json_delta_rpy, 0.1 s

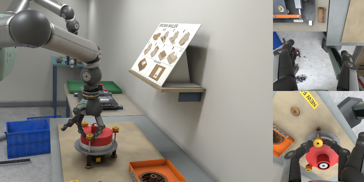R 459 -308 153, 1 0 -100, -83 57 0, 31, tips 0 -25 145, 23 102 129, 0 23 146, -23 103 129. L 398 391 312, 0 0 -100, 0 -100 0, 126, tips 0 76 145, 23 -74 147, 0 -74 147, -23 -74 147. Base. Camera 372 -1280 572, 25 94 -23, 97 -24 8

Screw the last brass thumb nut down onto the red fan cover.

{"right": {"grip": 0.19, "thumb": {"thumb_x": 0.0, "thumb_y": 3.0, "thumb_z": 0.0}, "middle": {"middle_x": 0.0, "middle_y": -3.6, "middle_z": 0.0}}}
